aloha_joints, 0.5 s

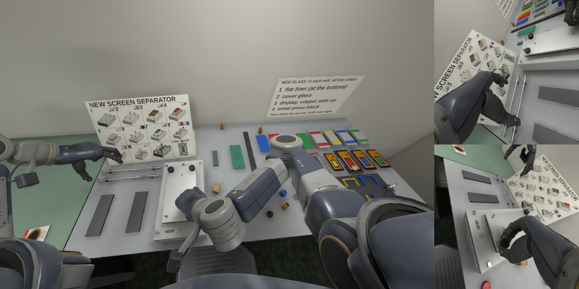R joints 4 63 -98 131 27 -96 78, 232 66 116, 0 0 -100, 74 68 0, 16, tips 15 30 124, 24 60 125, 6 61 124, -11 43 56, -22 42 51. L joints 85 55 -57 101 85 -99 -44, 393 360 172, 0 0 -100, -65 76 0, 86, tips 15 4 125, 23 -97 126, 7 -97 125, -10 -40 66, -22 -39 60. Torso joints 567. Base. Head -6 52. Camera 107 -5 622, 62 -6 -78, -10 -99 0
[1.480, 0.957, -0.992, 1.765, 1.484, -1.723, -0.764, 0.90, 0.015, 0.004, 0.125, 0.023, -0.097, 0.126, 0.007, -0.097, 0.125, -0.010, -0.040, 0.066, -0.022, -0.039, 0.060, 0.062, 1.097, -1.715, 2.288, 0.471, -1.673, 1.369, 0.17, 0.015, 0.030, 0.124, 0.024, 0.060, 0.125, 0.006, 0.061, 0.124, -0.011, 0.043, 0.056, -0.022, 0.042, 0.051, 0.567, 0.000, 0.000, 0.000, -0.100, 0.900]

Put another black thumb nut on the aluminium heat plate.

[1.481, 0.956, -0.991, 1.766, 1.484, -1.723, -0.763, 0.90, 0.015, 0.004, 0.125, 0.023, -0.097, 0.126, 0.007, -0.097, 0.125, -0.010, -0.040, 0.067, -0.021, -0.039, 0.060, 0.045, 1.108, -1.669, 2.302, 0.505, -1.710, 1.364, 0.23, 0.016, 0.026, 0.124, 0.024, 0.063, 0.125, 0.006, 0.065, 0.125, -0.011, 0.043, 0.056, -0.022, 0.042, 0.051, 0.567, 0.000, 0.000, 0.000, -0.100, 0.900]
